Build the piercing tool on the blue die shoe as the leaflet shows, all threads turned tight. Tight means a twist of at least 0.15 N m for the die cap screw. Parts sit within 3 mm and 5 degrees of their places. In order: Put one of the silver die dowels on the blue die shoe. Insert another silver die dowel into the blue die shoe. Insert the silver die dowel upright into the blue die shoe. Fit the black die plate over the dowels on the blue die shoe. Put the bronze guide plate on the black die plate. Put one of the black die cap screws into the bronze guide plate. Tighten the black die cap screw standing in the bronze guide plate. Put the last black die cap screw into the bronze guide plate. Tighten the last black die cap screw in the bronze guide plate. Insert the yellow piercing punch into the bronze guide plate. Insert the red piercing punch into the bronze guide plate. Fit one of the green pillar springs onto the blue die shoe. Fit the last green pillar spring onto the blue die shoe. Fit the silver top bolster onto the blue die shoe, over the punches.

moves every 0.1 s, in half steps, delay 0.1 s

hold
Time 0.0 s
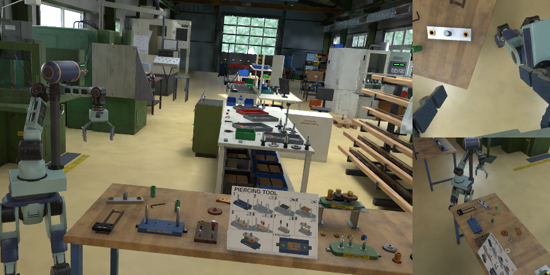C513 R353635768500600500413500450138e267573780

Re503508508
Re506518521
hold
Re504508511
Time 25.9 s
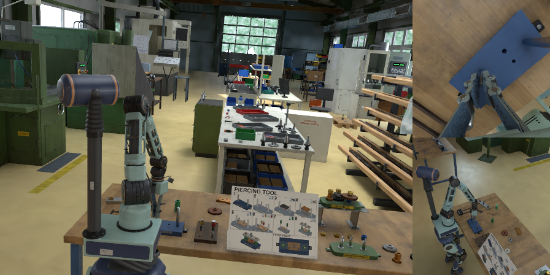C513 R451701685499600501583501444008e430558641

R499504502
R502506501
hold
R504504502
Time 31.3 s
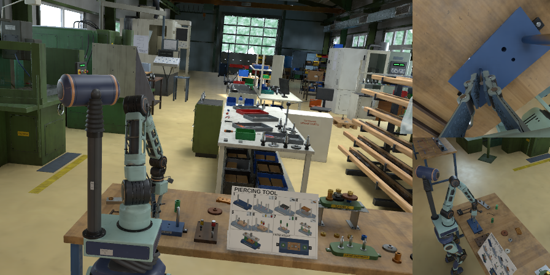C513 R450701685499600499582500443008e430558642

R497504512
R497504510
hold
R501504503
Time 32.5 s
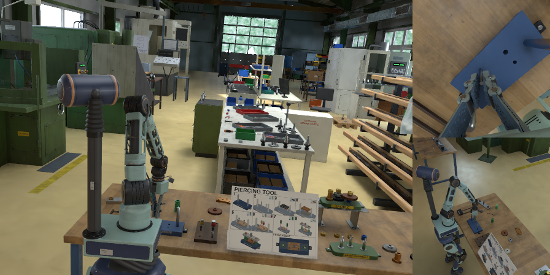C513 R451701686499600500582501443008e431558642

R503504499
R504504497
R504504497
R504506497
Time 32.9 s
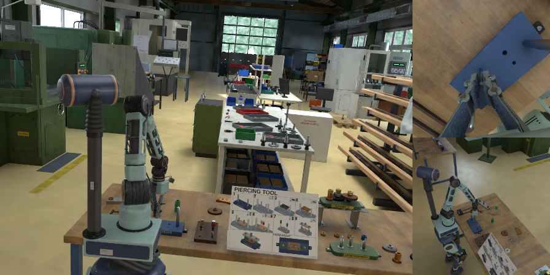C513 R452701686499600501582501443008e431558642

R502506496
R501506494
R501504494
R502506492
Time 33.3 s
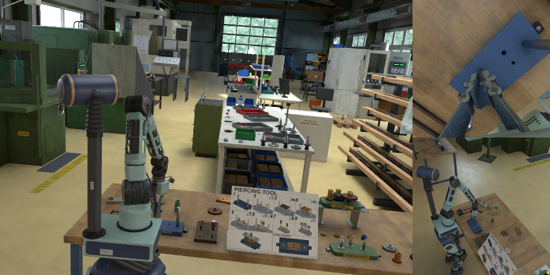C513 R452701686499600501582501443008e431558642

hold
R498506495
R496506494
hold
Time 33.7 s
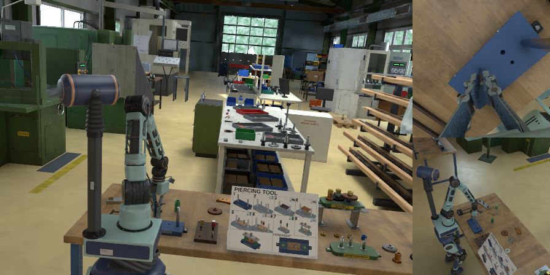C513 R452701685499600501582501443008e431558641

R496504494
R496504494
hold
R496506498
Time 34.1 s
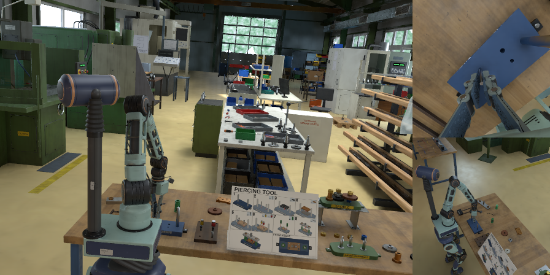C513 R451701684499600501582501443008e431558641

hold
R496506500
R496504500
R494504499
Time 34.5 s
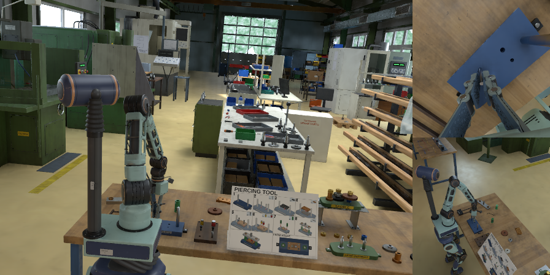C513 R451701684500600500582501443008e431558641

R495504502
R502504501
hold
R502506501
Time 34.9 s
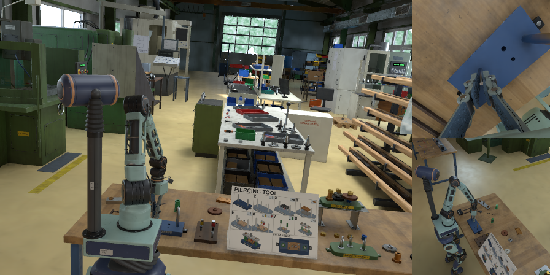C513 R450701684499600500582501443008e431558641

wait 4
R500506500
hold
R501504503
R500504504
hold
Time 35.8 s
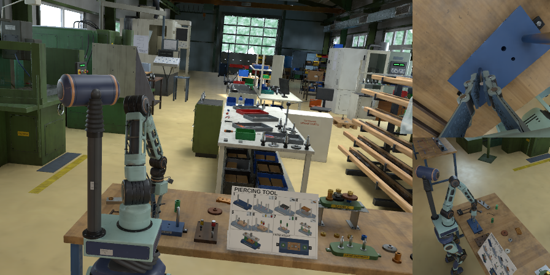C513 R450701684499600500582501443008e431558641

R499506506
R497504510
hold
R497504510
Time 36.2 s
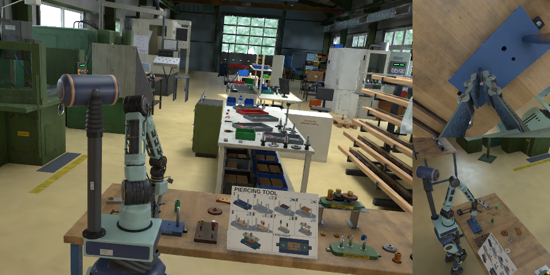C513 R450701685499600499582500443008e430558642

R497506510
hold
R498504504
R500504504
hold
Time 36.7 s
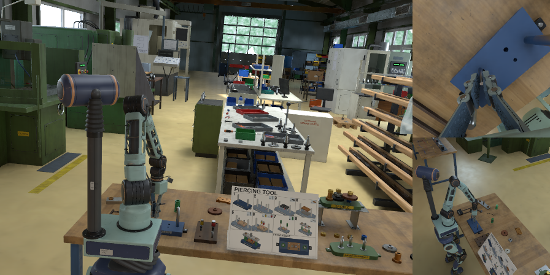C513 R450701686499600500582501443008e430558642

hold
R502504505
R504504506
hold
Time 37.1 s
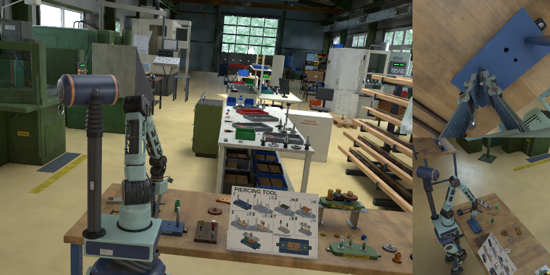C513 R450701686499600500582501443008e430558642

R505504503
hold
R505506503
hold
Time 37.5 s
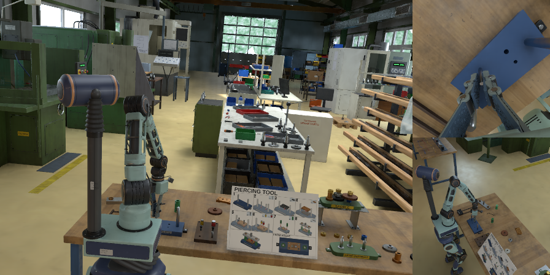C513 R450701686499600500582501443008e431558642

R504504502
R504504500
R504504500
R504506500
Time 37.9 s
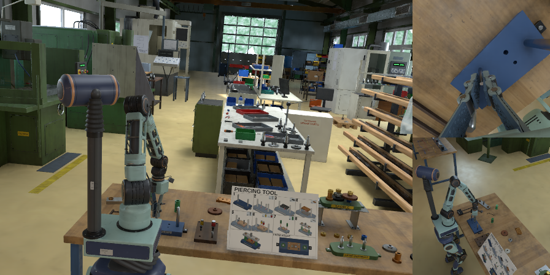C513 R451701686499600500582501443008e431558642

R504504497
hold
R504506497
hold
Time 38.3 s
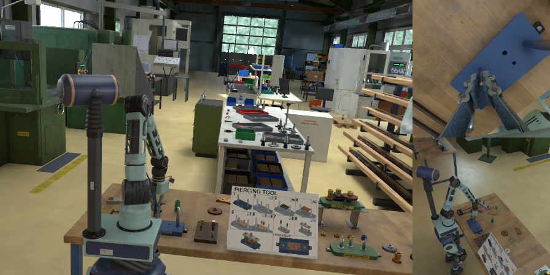C513 R452701686499600501582501443008e431558642

R503506495
hold
R502504492
hold
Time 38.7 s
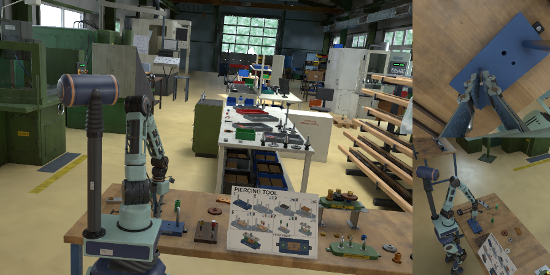C513 R452701686499600501582502443008e431558642

R500506496
R498506495
hold
hold
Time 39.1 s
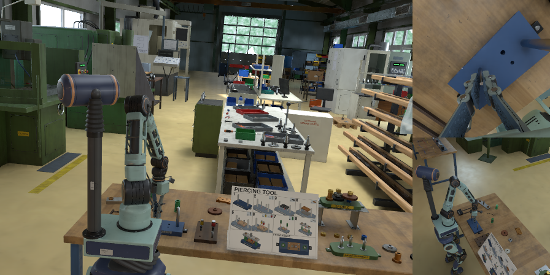C513 R452701685499600501582501443008e431558641

R496506494
R495504493
hold
R501506498
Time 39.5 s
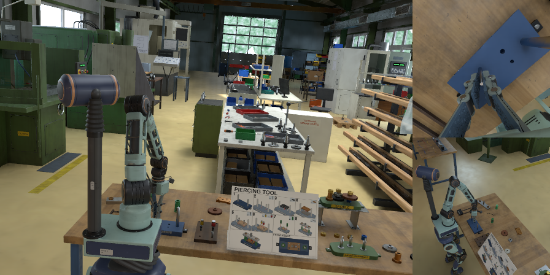C513 R451701684499600501582501443008e431558641

R502506501
hold
hold
hold
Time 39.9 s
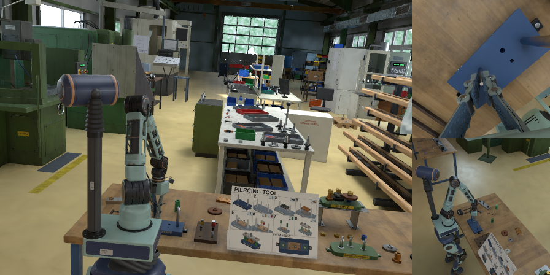C513 R451701684499600500582501443008e431558641

hold
R499504502
R497504501
R496506500
hold
R493504501
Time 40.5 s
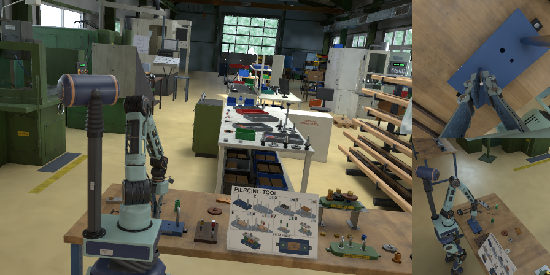C513 R451701684500600500582501443008e431558641

R492504503
R495504502
R500504500
hold
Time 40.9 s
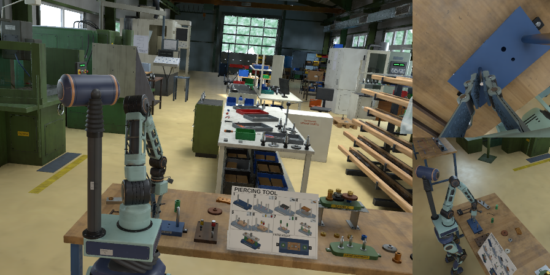C513 R450701684499600500582500443008e430558641

hold
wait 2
R499506502
R496506503
R497504505
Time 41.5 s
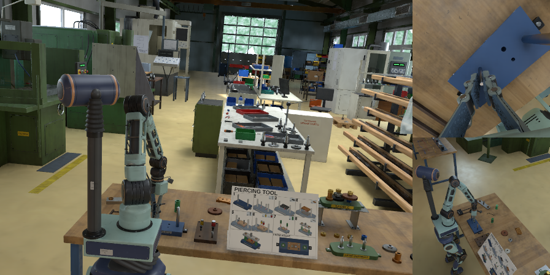C513 R450701684499600500582501443008e431558641

hold
R497504505
hold
hold
R500500500500500500500
